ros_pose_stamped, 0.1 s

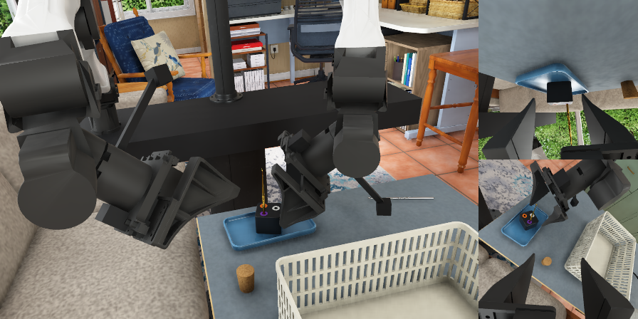R 501 -105 918, -8 70 -71, 82 45 35, 75. L 402 24 793, -30 -69 -66, 93 -38 -3, 75. Camera 907 -135 1163, -88 14 -46, 20 98 -8
right_pose: {position: {x: 0.5014, y: -0.1046, z: 0.9181}, orientation: {x: -0.414, y: -0.825, z: -0.320, w: 0.210}}
right_gripper: {position: 0.0747}
left_pose: {position: {x: 0.4020, y: 0.0240, z: 0.7927}, orientation: {x: 0.751, y: 0.513, z: -0.352, w: 0.219}}
left_gripper: {position: 0.0749}

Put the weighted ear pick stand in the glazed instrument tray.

right_pose: {position: {x: 0.5013, y: -0.1045, z: 0.9181}, orientation: {x: -0.414, y: -0.825, z: -0.320, w: 0.211}}
left_pose: {position: {x: 0.4133, y: 0.0431, z: 0.8225}, orientation: {x: 0.753, y: 0.512, z: -0.349, w: 0.223}}
